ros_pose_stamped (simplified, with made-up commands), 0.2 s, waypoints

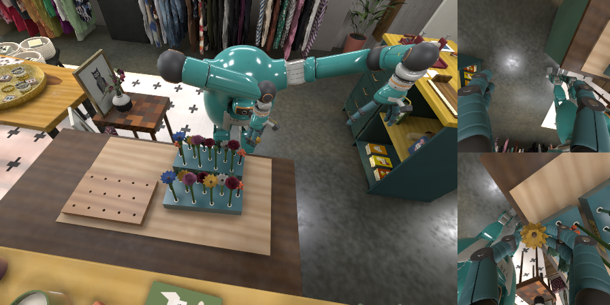R 357 16 168, 1 1 -100, 76 -65 0, 34, tips 0 -26 145, 12 26 146, -12 25 146. L 426 395 324, 0 0 -100, 0 -100 0, 126, tips 0 75 145, 12 -74 147, -12 -74 147. Base. Camera 924 -177 823, -61 9 -79, 9 100 5
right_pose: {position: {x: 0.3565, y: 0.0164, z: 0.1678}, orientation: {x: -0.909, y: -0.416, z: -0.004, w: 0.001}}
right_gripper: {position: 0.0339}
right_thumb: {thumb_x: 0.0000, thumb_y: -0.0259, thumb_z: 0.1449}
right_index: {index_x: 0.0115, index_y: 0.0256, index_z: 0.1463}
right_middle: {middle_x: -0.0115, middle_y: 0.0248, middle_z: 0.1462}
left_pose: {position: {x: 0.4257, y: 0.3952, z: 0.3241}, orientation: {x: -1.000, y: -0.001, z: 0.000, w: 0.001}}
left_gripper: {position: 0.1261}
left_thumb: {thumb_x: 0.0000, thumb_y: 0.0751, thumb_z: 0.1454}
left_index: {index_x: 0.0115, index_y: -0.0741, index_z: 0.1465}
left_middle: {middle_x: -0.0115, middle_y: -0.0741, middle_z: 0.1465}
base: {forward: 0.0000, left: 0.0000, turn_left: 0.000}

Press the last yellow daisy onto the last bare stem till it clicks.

right_pose: {position: {x: 0.3601, y: -0.0422, z: 0.2409}, orientation: {x: -0.910, y: -0.416, z: -0.001, w: 0.000}}
right_gripper: {position: 0.0189}
right_thumb: {thumb_x: 0.0000, thumb_y: -0.0139, thumb_z: 0.1409}
right_index: {index_x: 0.0115, index_y: 0.0156, index_z: 0.1433}
right_middle: {middle_x: -0.0115, middle_y: 0.0138, middle_z: 0.1433}
left_pose: {position: {x: 0.4258, y: 0.3949, z: 0.3238}, orientation: {x: -1.000, y: 0.000, z: 0.000, w: 0.000}}
base: {forward: -0.0001, left: -0.0004, turn_left: 0.000}
